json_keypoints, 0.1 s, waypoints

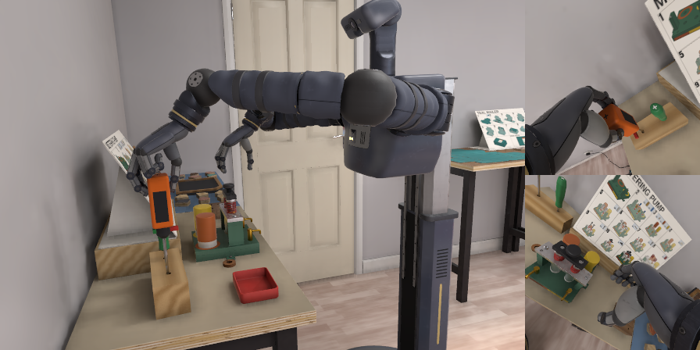R 461 -177 212, 0 -2 -100, 100 8 0, 70, tips 15 4 124, 21 89 126, 4 90 125, -13 90 122, -28 91 109. L 687 223 260, 2 -1 -100, -100 -4 -2, 36, tips 16 -21 124, 24 -72 125, 7 -72 125, -10 -43 56, -22 -42 51. Base. Camera 644 990 426, -22 -95 -20, -97 23 -5
{"right": {"points": [460.7, -174.6, 332.4, 415.6, -180.6, 212.6, 505.5, -173.3, 212.3], "thumb": [15.0, 4.2, 124.4], "index": [20.8, 89.2, 125.5], "middle": [3.8, 89.5, 125.4], "ring": [-12.6, 89.5, 121.8], "little": [-27.9, 91.2, 108.6]}, "left": {"points": [684.6, 223.8, 379.6, 659.0, 221.9, 259.1, 715.2, 224.0, 260.2], "thumb": [15.7, -20.8, 124.4], "index": [24.1, -72.3, 125.4], "middle": [6.6, -71.7, 125.3], "ring": [-10.1, -43.0, 55.5], "little": [-21.9, -41.6, 50.9]}, "base": [0.0, 0.0, 0.000]}

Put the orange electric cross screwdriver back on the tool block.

{"right": {"points": [460.0, -174.5, 332.8, 415.2, -179.9, 213.0, 504.3, -173.0, 212.7], "thumb": [15.2, 4.6, 124.4], "index": [20.7, 89.7, 125.4], "middle": [3.9, 89.7, 125.4], "ring": [-12.6, 89.7, 121.8], "little": [-27.8, 90.9, 108.4]}, "left": {"points": [683.3, 224.0, 357.5, 665.4, 222.5, 237.1, 706.4, 224.0, 238.0], "thumb": [18.2, -50.8, 115.4], "index": [22.3, -56.7, 121.4], "middle": [6.3, -57.8, 120.6], "ring": [-10.2, -43.3, 55.3], "little": [-21.1, -40.8, 51.5]}}
